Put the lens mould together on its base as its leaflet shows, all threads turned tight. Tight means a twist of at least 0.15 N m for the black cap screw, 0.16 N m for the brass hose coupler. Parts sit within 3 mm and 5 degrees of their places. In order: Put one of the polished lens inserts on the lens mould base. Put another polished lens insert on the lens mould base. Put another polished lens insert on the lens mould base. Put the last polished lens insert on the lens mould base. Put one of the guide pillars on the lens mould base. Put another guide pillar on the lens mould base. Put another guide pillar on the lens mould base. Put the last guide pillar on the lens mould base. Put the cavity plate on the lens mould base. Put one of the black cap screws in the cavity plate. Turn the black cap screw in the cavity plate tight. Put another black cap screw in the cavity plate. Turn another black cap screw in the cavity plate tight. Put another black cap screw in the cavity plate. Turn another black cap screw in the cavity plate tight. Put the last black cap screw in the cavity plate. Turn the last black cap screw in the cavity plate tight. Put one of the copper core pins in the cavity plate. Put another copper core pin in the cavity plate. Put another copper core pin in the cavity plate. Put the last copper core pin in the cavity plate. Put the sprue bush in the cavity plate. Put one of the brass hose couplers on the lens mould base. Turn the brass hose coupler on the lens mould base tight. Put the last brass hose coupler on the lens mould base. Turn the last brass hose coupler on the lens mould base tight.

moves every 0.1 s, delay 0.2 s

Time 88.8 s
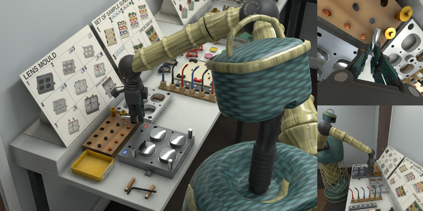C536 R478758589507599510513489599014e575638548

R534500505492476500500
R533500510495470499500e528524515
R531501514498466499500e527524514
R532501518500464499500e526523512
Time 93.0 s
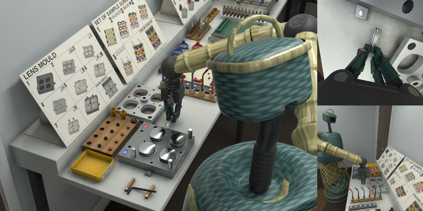C536 R513769604504600509409500541015e613656558

R498494494509501496500
R498494493509500496500
R498494494509500496500e479496499
R498494494508500496500
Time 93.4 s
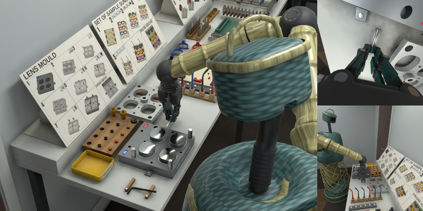C536 R512767602509597521409500541015e608648555

R498494495508500496500
R498494494509500496500
R498495494509500496500
R498494494508500496500
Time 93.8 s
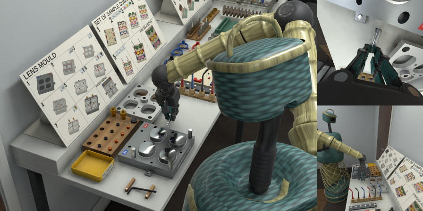C536 R511764601515593533409500541015e602643553

R498495494507501496500
R497497493
R496498491501500499500e488507503
R497495492e493507504
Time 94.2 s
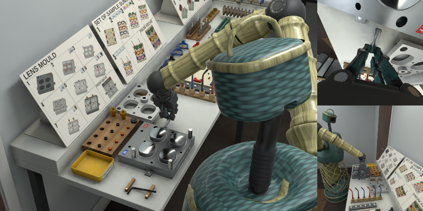C536 R510762598520587544409500542015e594638550

R498493493
R498493495
R498495494498500501500
R498496495497500502500
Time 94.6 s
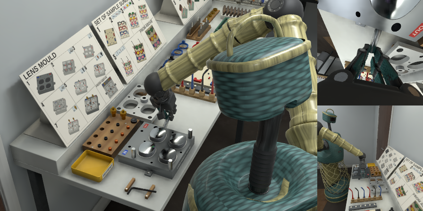C536 R509760596521587545409500542015e593636549

R499498496496500502500
R498500496496500502500
R498500496496500502500
R498499495496500503500
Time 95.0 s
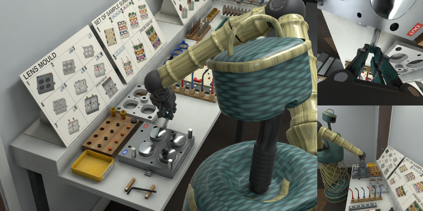C536 R509759595520588543409500542015e594636549

R498499495495500503500
R498500495495500502500
R498500495495500502500
R498500495495500503500
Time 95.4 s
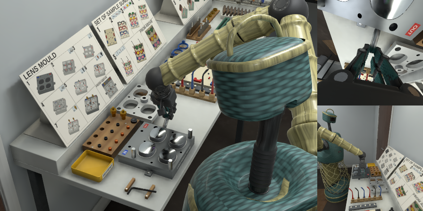C536 R509759595518590539409500542015e597636550

R499500494495500503500
R499500495496500502500
R499500497496500502500
R499500497496500502500
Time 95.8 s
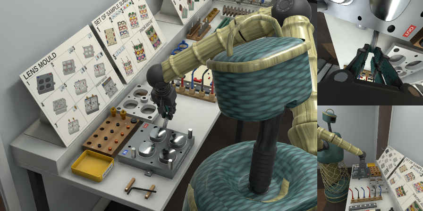C536 R508758594516593534409500542015e600638550

R499500497496500502500
R499500497496500502500
R499500497496500502500
R499501497496500502500e501516508
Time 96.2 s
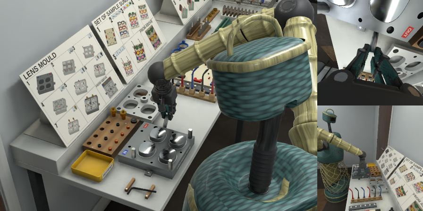C536 R508758594514595529409500542015e602639551

R500500497497500502500
R499500496496500502500
R499500496496500502500
R499500497496500502500
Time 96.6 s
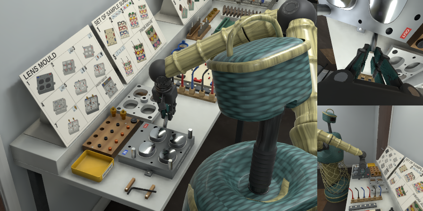C536 R508758594512596525409500542015e605641552

R500500498497500502500
R500500498497500502500
R499500497496500502500
R499500497496500502500
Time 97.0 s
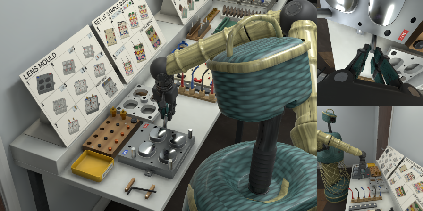C536 R508758593509598520409500542015e607643553

R500500498497500502500
R500501498497500502500
R500501497496500501500
R499500497496500501500
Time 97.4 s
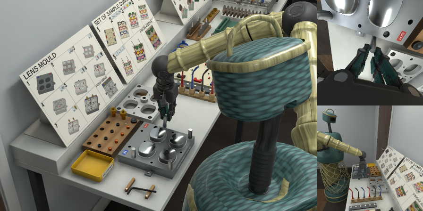C536 R507758592507599515409500542015e609645554

R499500497497500502500
R500500497497500502500
R500500497496500502500
R499500497496500502500
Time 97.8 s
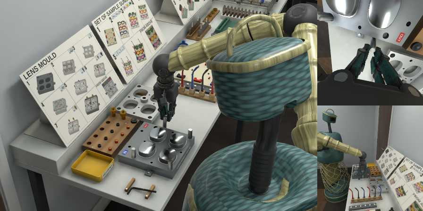C536 R507759592505599510409500542015e611647554

R499501497497500502500
R500501497497500501500
R500501497496500501500
R499500497496500502500
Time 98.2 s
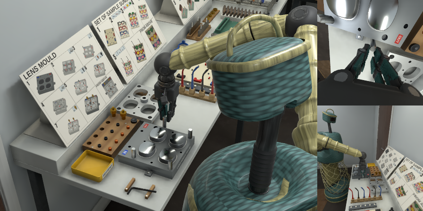C536 R507759591502600505409500542015e612649555

R499500497497500502500
hold
hold
R500495500
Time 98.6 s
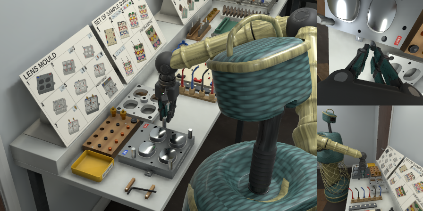C536 R507759591500600501409500542015e614651556

R501490501e494508504
R500485501
R497484500
R489489496
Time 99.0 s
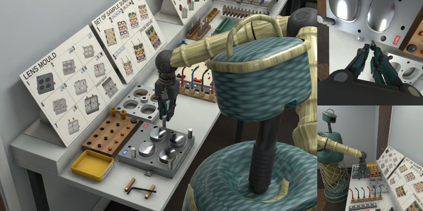C536 R507757591500600500409500541015e615651556

R484496493
R483501492
R485502493
R491501495
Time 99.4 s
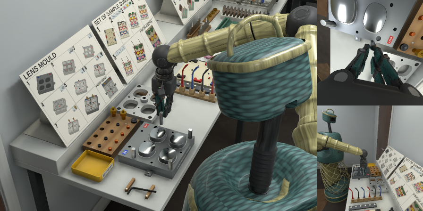C536 R503753590500600500409500542015e612648555

hold
hold
hold
hold
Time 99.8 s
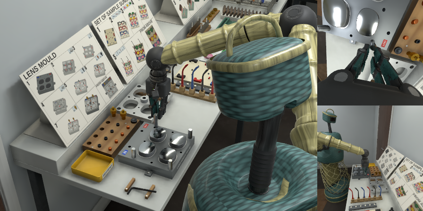C536 R499753589500600500409500542015e608648555

hold
hold
R500503499e491513506
R500506499
R500508499
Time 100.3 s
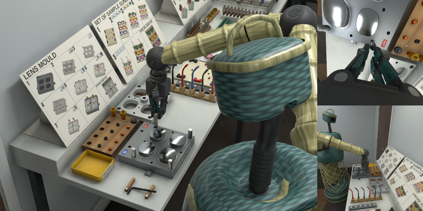C536 R499753589500600500409500541015e608648555

R500508499
hold
hold
hold
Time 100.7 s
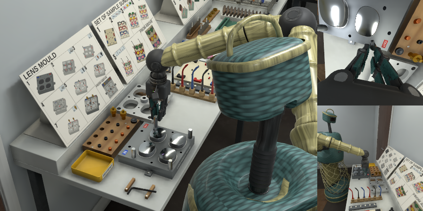C536 R498756589500600500409500541015e607650556

R501505499
R501510499
R500510499
R500507499
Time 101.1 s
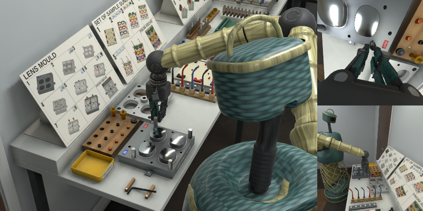C536 R498758589500600500409500542015e607650556

hold
hold
R501502499500500500511
hold
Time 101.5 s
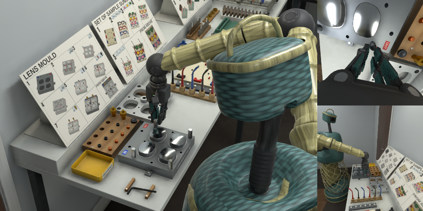C536 R498760589500600500409500542015e606652557

hold
hold
hold
hold
hold
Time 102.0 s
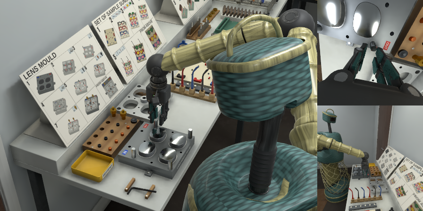C536 R499761589500600500409500542026e606652557

R499485501500509500500
R497473506500519500500e489494498
R492477521501532499500e478498500
R487491536500544499522e465507504
R482500545500549500500e457512505
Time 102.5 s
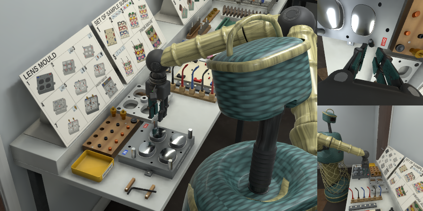C536 R498755590499600500415500553026e606648555

R482501547500549500500e454516505
R483499546501549500500e451518504
R483499545501549500500e450521503
R484502540501546500500e452524503
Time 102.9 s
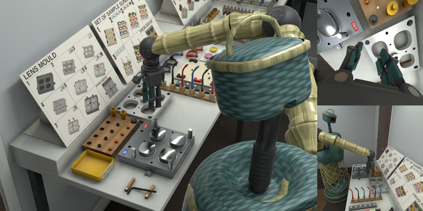C536 R491753608500600499469501595048e593649556

R488505533501539500500e457526503
R493511520502523500500e468526504
R497517508502508500500e478528506
R500513502
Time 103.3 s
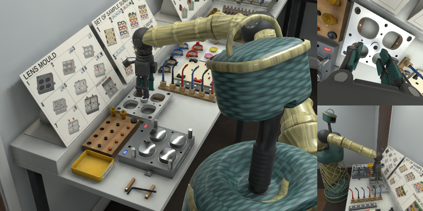C536 R484753626500600499535501594048e578654556

hold
hold
R500500498
R500501498500500500500
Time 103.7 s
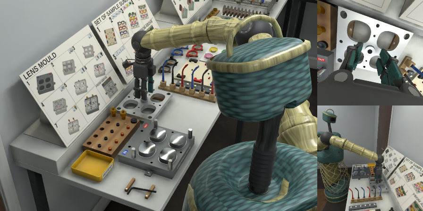C536 R484758629500600500542500591048e575657556

hold
hold
hold
R500506498
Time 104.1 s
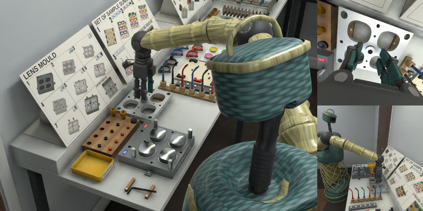C536 R483758629500600500542500591048e575657557

R500512498
R500515498
R500513499
R500508498
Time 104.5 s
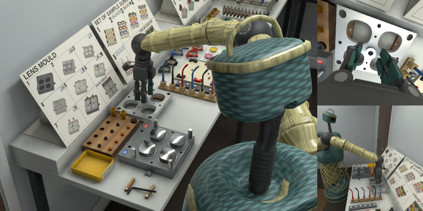C536 R483761628500600500542500591048e575658557

hold
R501500499
R501500499500500500460
R501500499500500500460
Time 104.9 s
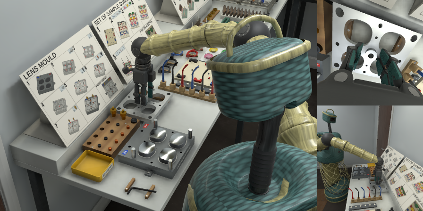C536 R483764628500600500542500591048e574660557

R500500499500500500460
R500500498500500500472
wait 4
R502491497
R505481496
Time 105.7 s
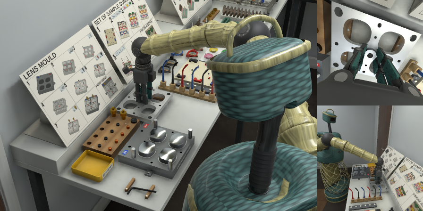C536 R483764628500600500542500591027e574660557

R506467495
R505455492e501491498
R505454486
R506462479
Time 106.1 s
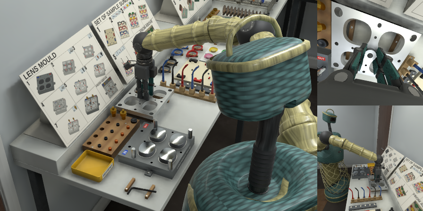C536 R485757627500600500542500591027e576656556

R509476467
R511488457e512487495
R511494451e512489496
R511496450
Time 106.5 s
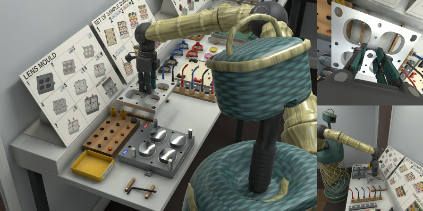C536 R488744616500600500542500591027e584644552

R511496451
R511496451e507490495
R511495450e506491495
R511496450e505491494
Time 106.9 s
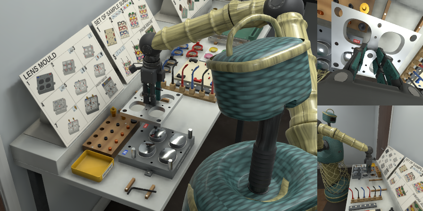C536 R493744596500600500542500591027e593633548

R511496451e504491494
R511496451e502491494
R511496452e501491494
R510496455e499493494
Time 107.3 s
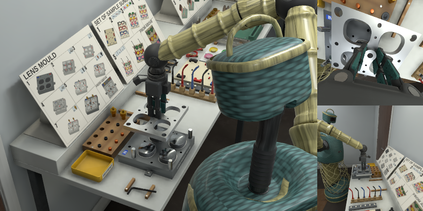C536 R498744575500600500542500591027e599625543

R508498463
R506500472
R504505483
R502509491
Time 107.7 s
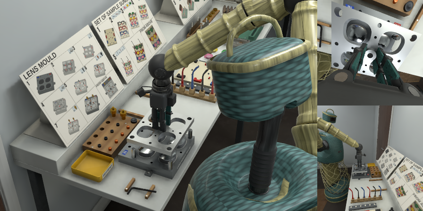C536 R502745558500600500542500591027e602618537

R501506497
R500500499
hold
hold
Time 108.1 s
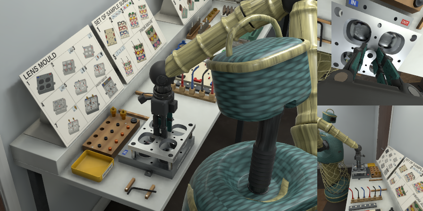C536 R503748555500600500542500591027e600618537

hold
hold
hold
R500499498
R500502498
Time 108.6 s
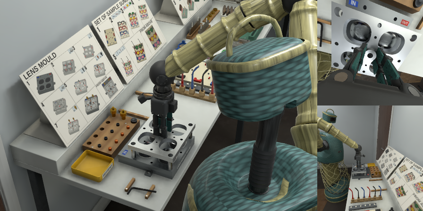C536 R503748555500600500542500591027e600618537

R500504499
R500504499e493513510
hold
R501498498
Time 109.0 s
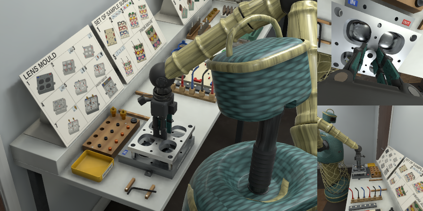C536 R502750555500600500542500591027e599618537

hold
hold
R500504499
R500510499
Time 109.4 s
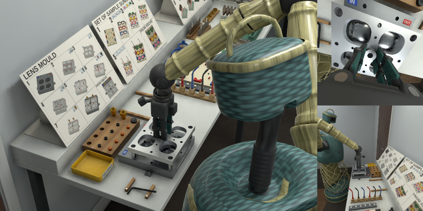C536 R502751555500600500542500591027e599619538

R501512498
R500510498
R500508498
R500506499
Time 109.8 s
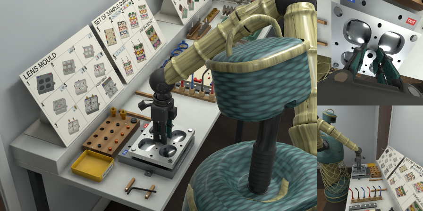C536 R502756555500600500542500591027e597621539

hold
R501498498
R501498498
hold
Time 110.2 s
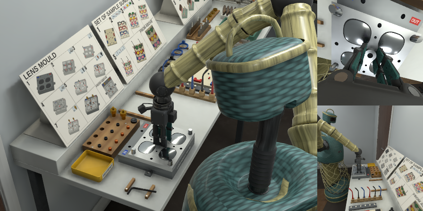C536 R502759555500600500542500591027e595622540

R500501499501500500514
hold
R501501498500500500500
hold
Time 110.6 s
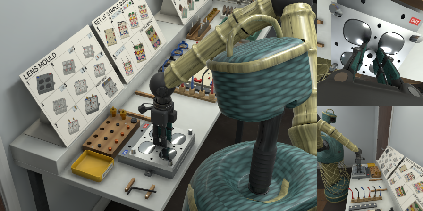C536 R502759555500600501541500591037e595621540

R501501499
Re497512509
hold
hold
